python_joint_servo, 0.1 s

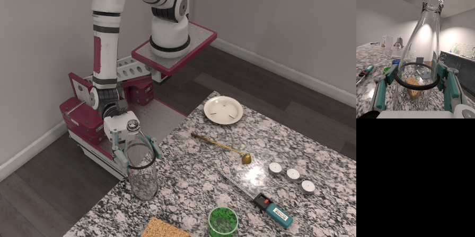R joints 78 46 7 106 124 70 10, 625 -575 1093, 93 -37 0, -37 -91 17, 79. Torso joints 440. Camera 986 -896 1752, -41 54 -74, 79 61 0
arm.servo_j([1.367, 0.803, 0.120, 1.857, 2.157, 1.213, 0.179])
arm.gripper.move(0.079)
torso.move(0.440)

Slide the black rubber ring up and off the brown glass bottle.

arm.servo_j([1.366, 0.807, 0.118, 1.855, 2.157, 1.216, 0.170])
arm.gripper.move(0.094)
